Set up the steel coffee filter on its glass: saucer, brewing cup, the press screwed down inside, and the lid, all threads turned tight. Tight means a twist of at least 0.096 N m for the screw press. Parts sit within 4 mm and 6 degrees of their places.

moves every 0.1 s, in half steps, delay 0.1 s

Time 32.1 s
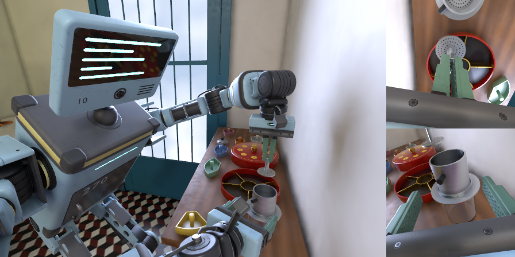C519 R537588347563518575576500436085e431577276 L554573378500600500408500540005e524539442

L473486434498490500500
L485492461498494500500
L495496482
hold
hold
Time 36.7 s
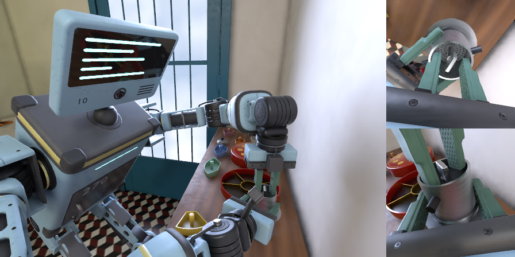C519 R547591358564518575576500435059e443579285 L546585357500600499600500507027e523549428

L500498500500388502500
L500500500500388502500
L500500502500386500500e498490504
L500500500500386500500
L500498500498386502500
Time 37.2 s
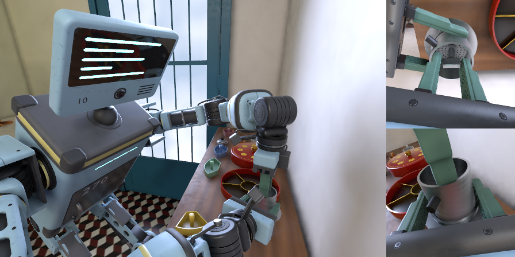C519 R547591358564518575576500435059e443579285 L546585357501600500544500590027e522548429

L500500500498386502500
L500502500500386500500e498494502
L500500500500388500500
L500498500500388502500
L500500500498386502500e498492502
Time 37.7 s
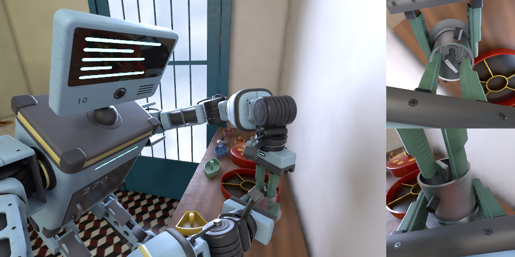C519 R547591358564518575576500435059e443579285 L546585357501600500445500584027e522546429

L500502500500398500473
L500500500500456500500
L500500500500524500500
L500500500500576500500
L500500500500602498500
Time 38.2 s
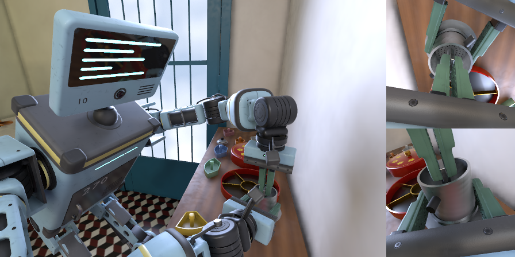C519 R547591358564518575576500435059e443579285 L546585357500600500415500552005e522546429

L500500500500612498500e502504502
L502500500500614500500
L502500500500614500500
L502500498500614498500e500502500
L502500498500612498500
